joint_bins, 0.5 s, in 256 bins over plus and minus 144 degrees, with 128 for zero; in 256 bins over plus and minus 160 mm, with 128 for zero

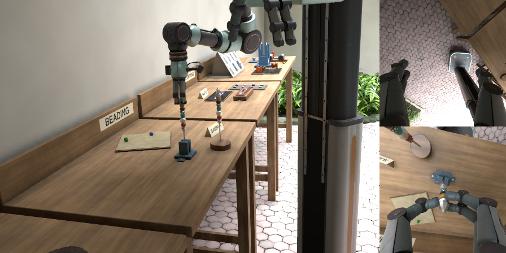R joints -27 21 133 19 -104 -44, 269 -284 188, 0 0 -100, 52 86 0, 8, tips 0 -14 129, 12 11 130, -12 11 130. L joints -18 137 122 123 -51 118, 411 362 448, 0 0 -100, 0 -100 0, 126, tips 0 75 145, 12 -74 147, -12 -74 147. Torso joints 927. Base. Camera 819 946 501, -41 -87 -28, -90 44 -7

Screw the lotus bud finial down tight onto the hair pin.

128 128 128 128 128 182 0 128 128 128 128 128 128 128 128 128 128 128 128 128 128 128 255 128 128 128 128 128 128 128 128 128 128 128 128 128
